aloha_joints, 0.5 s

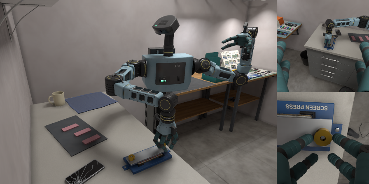R joints 85 34 -88 83 -94 88 116, 535 -157 923, 0 0 -100, -38 92 0, 29, tips 18 -23 131, 19 23 131, -19 16 129, -19 -16 129. L joints 22 64 56 121 -50 96 -88, 290 301 1330, 55 -78 -29, -81 -58 4, 112, tips 19 66 131, 19 -66 131, -19 -66 131, -19 66 131. Torso joints 691. Base. Camera 1184 -394 1440, -92 16 -35, 17 98 -1
[0.385, 1.120, 0.973, 2.114, -0.873, 1.669, -1.544, 1.00, 0.019, 0.066, 0.131, 0.019, -0.066, 0.131, -0.019, -0.066, 0.131, -0.019, 0.066, 0.131, 1.476, 0.597, -1.544, 1.445, -1.642, 1.534, 2.026, 0.26, 0.018, -0.023, 0.131, 0.019, 0.023, 0.131, -0.019, 0.016, 0.129, -0.019, -0.016, 0.129, 0.691, 0.000, 0.000, 0.000]

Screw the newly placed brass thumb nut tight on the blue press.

[0.386, 1.123, 0.971, 2.112, -0.872, 1.668, -1.544, 1.00, 0.019, 0.066, 0.131, 0.019, -0.066, 0.131, -0.019, -0.066, 0.131, -0.019, 0.066, 0.131, 1.507, 0.622, -1.591, 1.547, -1.620, 1.510, 0.815, 0.28, 0.018, -0.024, 0.131, 0.019, 0.024, 0.131, -0.019, 0.023, 0.131, -0.019, -0.024, 0.131, 0.691, 0.000, 0.000, 0.000]
